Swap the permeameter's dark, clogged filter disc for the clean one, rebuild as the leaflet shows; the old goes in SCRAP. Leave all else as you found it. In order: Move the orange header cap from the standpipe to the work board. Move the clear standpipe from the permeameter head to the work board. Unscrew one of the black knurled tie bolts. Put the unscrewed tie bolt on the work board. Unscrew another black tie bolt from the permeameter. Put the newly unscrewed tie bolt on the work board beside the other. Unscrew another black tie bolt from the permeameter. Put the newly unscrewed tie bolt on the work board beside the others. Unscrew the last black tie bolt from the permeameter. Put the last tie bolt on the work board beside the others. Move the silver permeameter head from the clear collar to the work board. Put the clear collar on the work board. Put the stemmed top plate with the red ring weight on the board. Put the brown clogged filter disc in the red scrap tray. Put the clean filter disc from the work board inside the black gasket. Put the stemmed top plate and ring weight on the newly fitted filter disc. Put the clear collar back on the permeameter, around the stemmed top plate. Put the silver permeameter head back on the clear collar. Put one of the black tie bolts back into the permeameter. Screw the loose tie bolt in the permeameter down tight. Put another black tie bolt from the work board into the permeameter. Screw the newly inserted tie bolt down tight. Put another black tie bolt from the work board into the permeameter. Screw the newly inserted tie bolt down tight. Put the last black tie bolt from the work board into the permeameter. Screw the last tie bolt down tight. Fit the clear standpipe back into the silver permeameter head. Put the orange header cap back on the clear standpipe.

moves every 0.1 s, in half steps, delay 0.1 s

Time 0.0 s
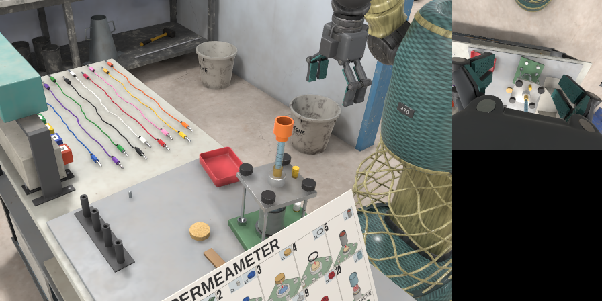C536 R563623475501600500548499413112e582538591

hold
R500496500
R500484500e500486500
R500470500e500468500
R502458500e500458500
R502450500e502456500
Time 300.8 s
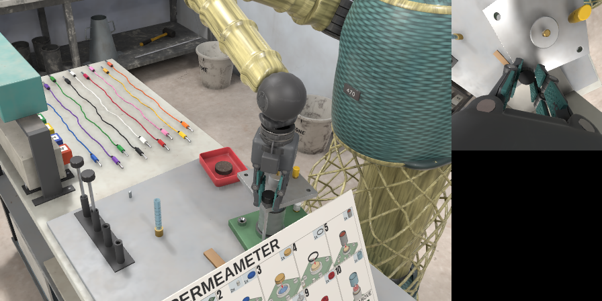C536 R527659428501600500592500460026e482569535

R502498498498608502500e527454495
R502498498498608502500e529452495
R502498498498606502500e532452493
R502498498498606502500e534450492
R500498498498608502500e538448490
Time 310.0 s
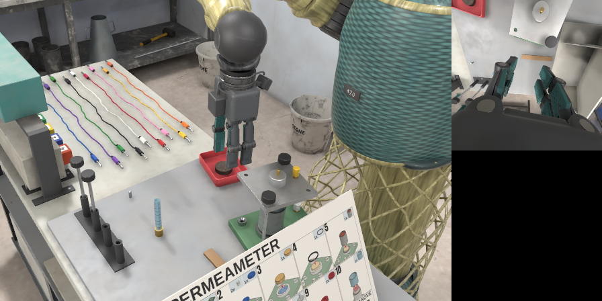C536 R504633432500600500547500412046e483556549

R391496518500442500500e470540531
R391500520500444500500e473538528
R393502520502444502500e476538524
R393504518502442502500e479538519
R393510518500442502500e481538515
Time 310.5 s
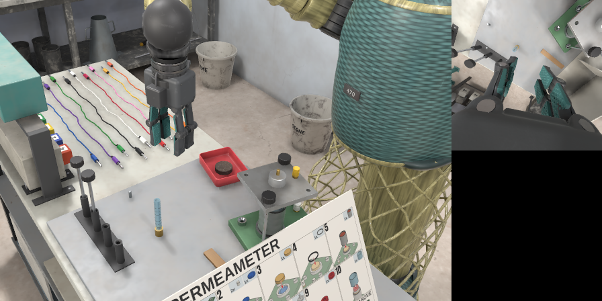C536 R474631438500600500586500449046e475567558

R393514518500442500500e483538513
R395522518500442500500e483542507
R398530515500442502500e486538502
R404544516502442502500e488540500
R414554516502444502500e486548498
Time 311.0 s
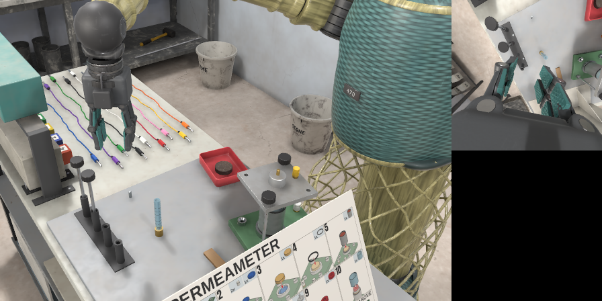C536 R445636443501600500600499502046e470579561

R435564509500444502500e486550498
R461568505500444502500e488544498
R484556501500454502500e492532501
R496538499500470502500e495520503
R500520500500484502500e497512504
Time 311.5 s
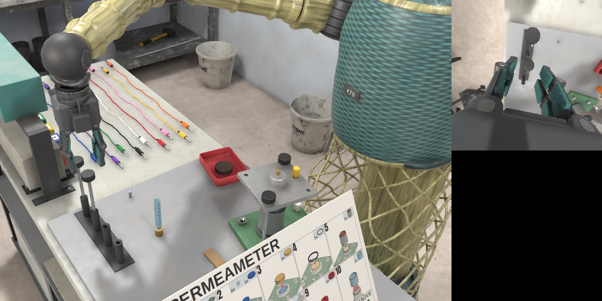C536 R429653446500600500586500551046e467591560

hold
hold
hold
hold
hold
R500514502500500500492
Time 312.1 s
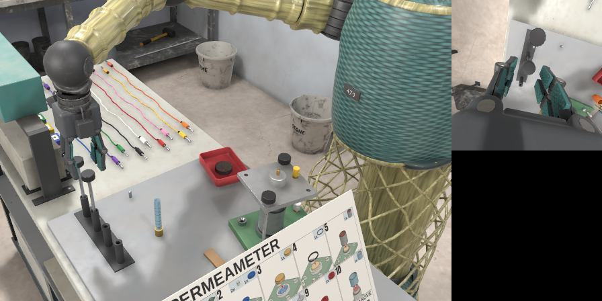C536 R429655446499600500582500557046e466592560

R499526506500500498500
R499530506
R499526504
R502518500
R502510498
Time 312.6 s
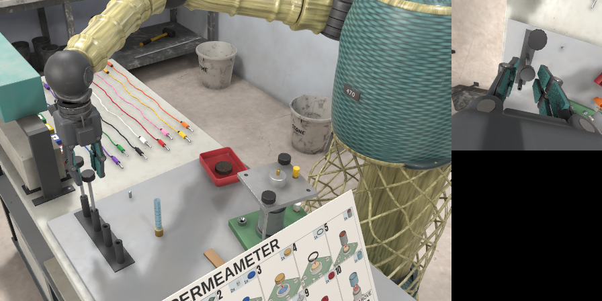C536 R429661447500600500582499557038e466594561

hold
R500502500
R500500500500500500483
hold
hold
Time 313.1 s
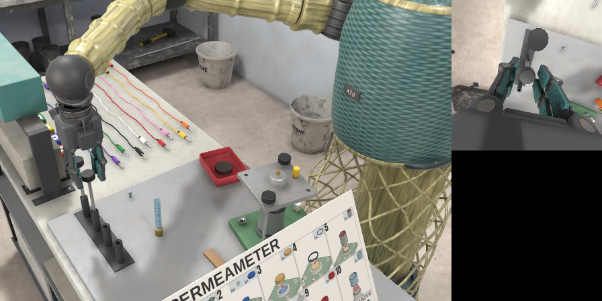C536 R429663447500600500582499557036e466595561

hold
hold
hold
R500476500500498500500e502492502
R500448500500490500500e504482503
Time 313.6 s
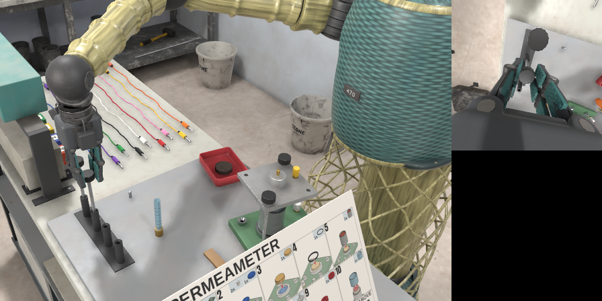C536 R429663447501600500582499557027e466595561

R502420500500470502500e506468501
R506406499500450502500e508464501
R516398501500442500500e510460504
R532400502500440500500e508460501
R555410501502440500500e509462508
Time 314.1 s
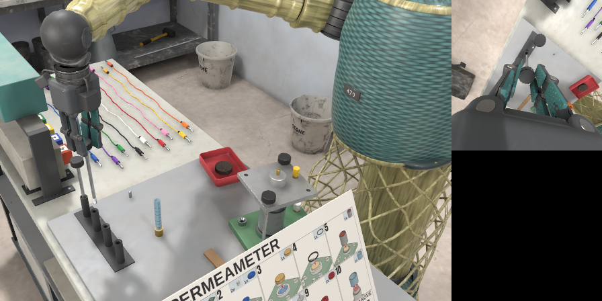C536 R431639447500600500555500584026e467587562

R573424502502440500500e508464514
R585436503500440498500e507470517
R591444504500440498500e505476515
R594450506502440498500e506478513
R597454505502440498500e505482507
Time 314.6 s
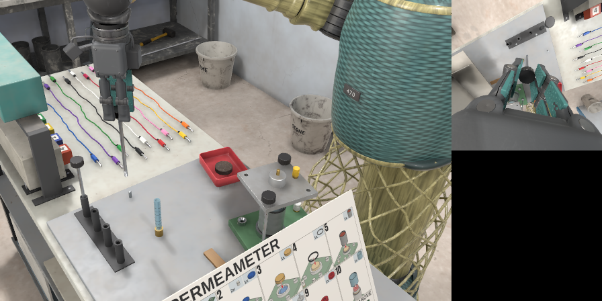C536 R453620448499600500500500600026e470578566

R599458503500440498500e505484505
R599460503500442498500e506484503
R599460505500442498500e507484497
R601460503502440498500e515466496
R603466504502440498500e521450498
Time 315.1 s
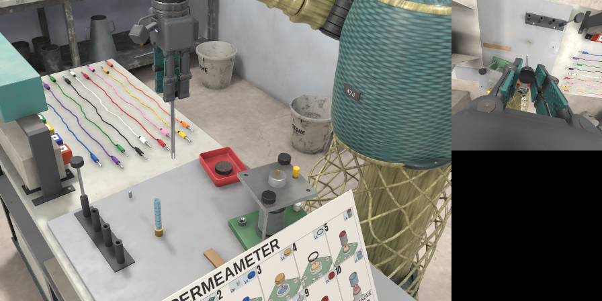C536 R479608449500600500446500584026e471572567

R603470504500440500500e516464493
R605478504500440498500e507490485
R603492504500440498500e504502478
R591516502502440498500e500512478
R577536501502442498500e494524475
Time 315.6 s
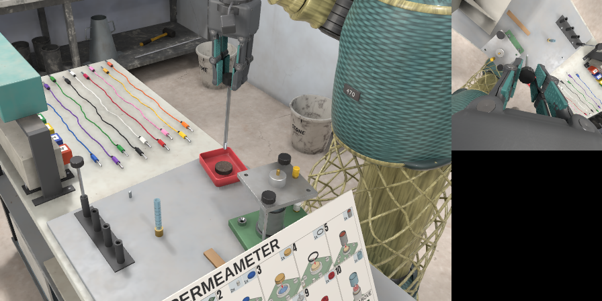C536 R507603450499600500408499540026e475565564

R551554501500446498500e487538482
R524564500500454498500e484544489
R508556501500472498500e485540495
R502540500e490526498
R502520500
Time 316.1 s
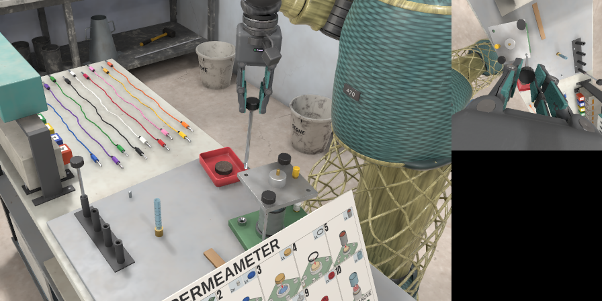C536 R517617450500600500400500502026e472574560

hold
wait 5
R502502498
R502506498
R502508498
R502510498
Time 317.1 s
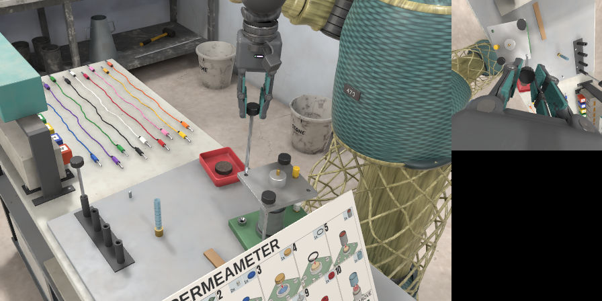C536 R517619450500600500400500502026e471576560

R502510498
R502510500
R502506500
R500502500
hold
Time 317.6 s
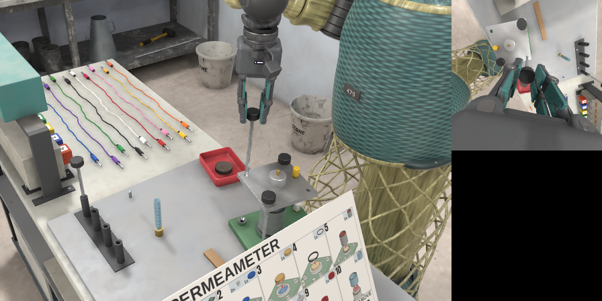C536 R517622450500600500400500502026e471577560

hold
hold
R500522500
R500548500e492528499
R500568502e488540498
R498580502e488542500
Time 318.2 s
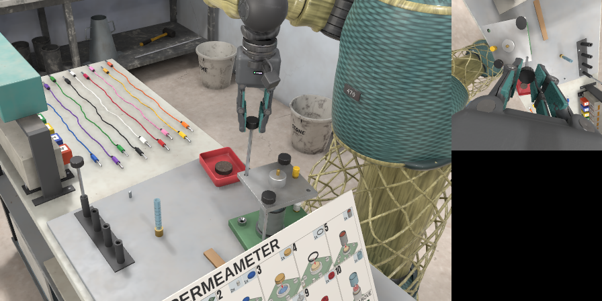C536 R517629450500600500400500502026e470579560

R500584502e488542500
R500582500e488546498
R500570500
R500558502
R500540502
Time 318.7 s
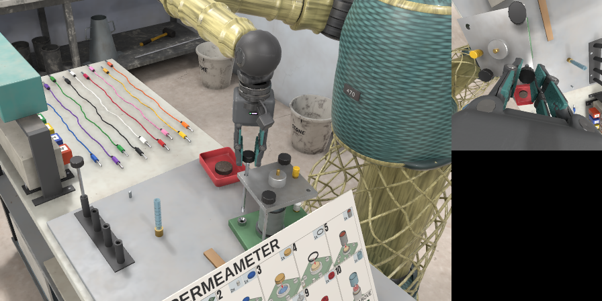C536 R517650450500600500400500502026e467591559

R500526500e496518499
R500520500e499516496
R502518500e498512498
R502510500
hold
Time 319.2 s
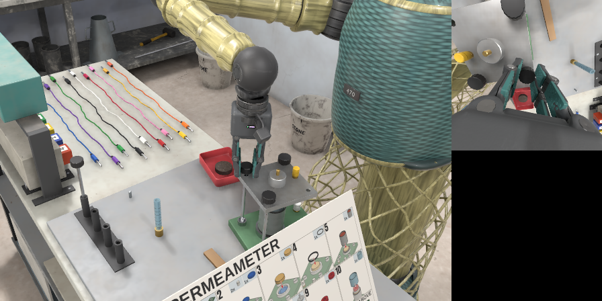C536 R517657451500600500400500502027e466595560

hold
R504502499500544500500e502492498
R504502499500586500500e505482497
R504502499500600500500e504480499
R504502499500602500500e504480499
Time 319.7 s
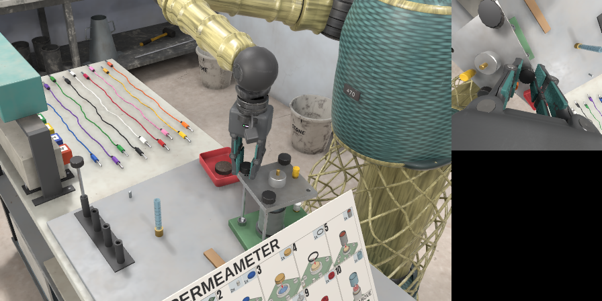C536 R517657451500600500409500542026e466593560

R504502499500604500500e504480501
R504502499498604500500
R504502499498604500500e506476499
R504502499498604500500e506478499
R504502499498604500500e506478499
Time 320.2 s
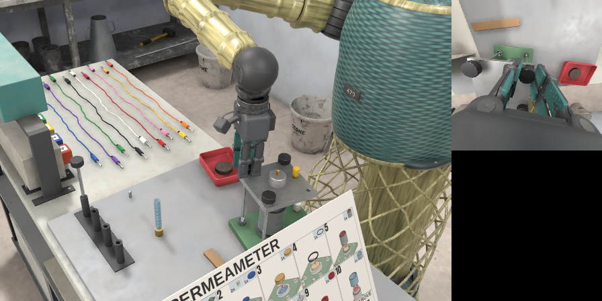C536 R517657451500600500484500599026e468587560

R505502497498604500500e506478499
R503502496498602500500e509474497
R503502496498602500500e508474499
R503502496498604502500e508474499
R503502496498604502500
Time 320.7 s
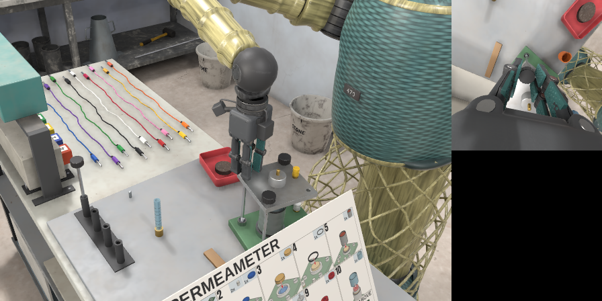C536 R517657451501600501573499569026e470580559

R503502496498604502500e513468498
R502502498498604502500
R502502498498604502500e513468496
R500502498500602502500
R500502498500602500500e515466495
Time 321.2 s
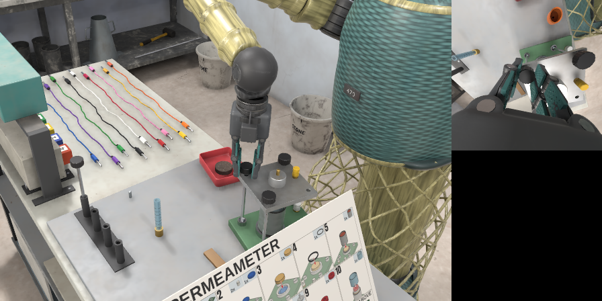C536 R516657451500600500598500478026e473572559

R500502498500604500500e517466495
R500502498500604502500e519462493
R500502498500606502500e521460494
R500502498500606500500
R500502500500606500500e526454492
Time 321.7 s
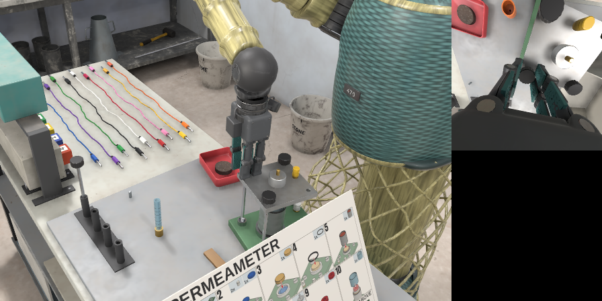C536 R516657451500600500535500406026e478562558

R500502500500608502500e526456492
R500502500500608502500e530454491
R500502500498608502500e534450490
R502502500500608502500e539448486
R502502500500610502500
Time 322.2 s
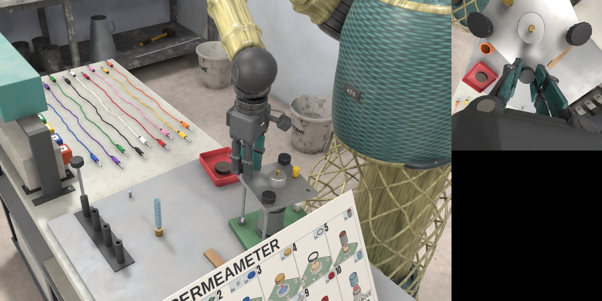C536 R516657451501600500438501421026e486549556

R500502500500582502500
R500500500500536502500
R500500500500508502500
hold
R500500500500500502510
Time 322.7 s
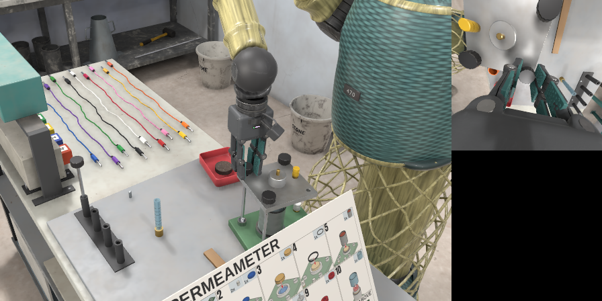C536 R516657451501600500409501459026e493540553

R502502500500470502500
R502502498500424502500e470534509
R500500498500396500500e457552513
R498500500502392500500e459554513
R500500500502394500500e463550512
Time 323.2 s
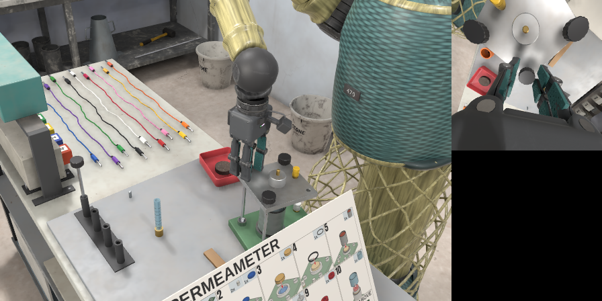C536 R516657450500600500447500415037e488546555

R502500498500394500500e468548511
R502500498500392500500e470546509
R500502500500392500500e472546507
R500500500502394500500e475544506
R500500500502396500500
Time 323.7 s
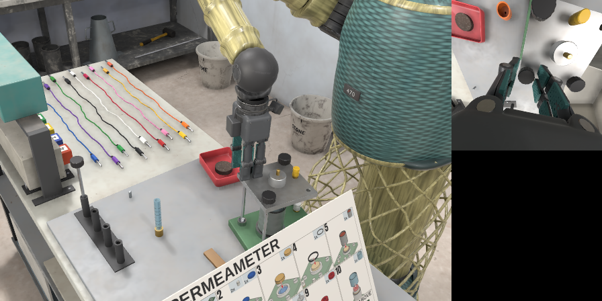C536 R517657450500600500545500411037e479559558

R502500498500398500500e481540505
R502500500500398500500e479544506
R500502500502398500500
R500502498502398500500e486534502
R502500498500398500500
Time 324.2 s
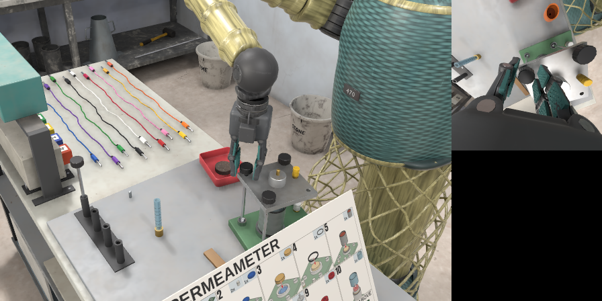C536 R517658450500600500599500487037e474570559

R500500500500398500500e485536505
R500500502502398500500
R502502500502398500500e488532500
R502500498500398500500e490532500
R500500498500398500500e489532502
